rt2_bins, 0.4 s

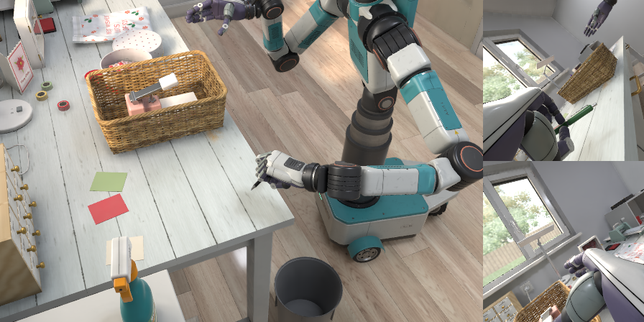R 560 -61 988, 68 70 -21, 73 -64 22, 93, tips 15 -10 122, 21 103 119, 4 105 123, -13 105 119, -28 101 98. L 488 425 823, 53 -29 -80, -58 56 -59, 0, tips 18 -38 104, 19 -56 103, 7 -32 73, -8 -29 66, -17 -31 59. Camera 663 1208 1670, -11 -70 -70, -99 17 -1

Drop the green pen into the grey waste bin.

0 127 127 128 128 128 128 0 128 128 128 128 128 128 128 128 128 128 128 128 128 128 128 58 125 109 157 128 140 255 128 128 128 128 128 128 128 128 128 128 128 128 128 128 128
